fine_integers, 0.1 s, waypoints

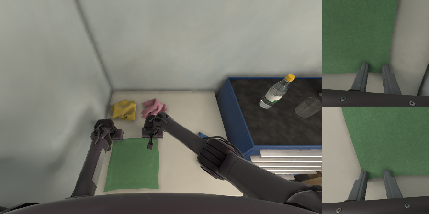R 488 44 816, 9 0 -100, 0 100 0, 29. L 477 259 816, 9 0 -100, 1 100 0, 24. Base. Head 0 54. Camera 126 1 1644, 58 0 -81, 0 -100 0
48794,4350,81599,72,30509,-3,2892,47655,25915,81599,126,30538,-17,2387,0,0,0,-3,9495

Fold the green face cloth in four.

48765,4928,81327,80,30544,52,1119,47612,25416,81310,14,30498,-22,1177,-7,-28,-1,67,9476
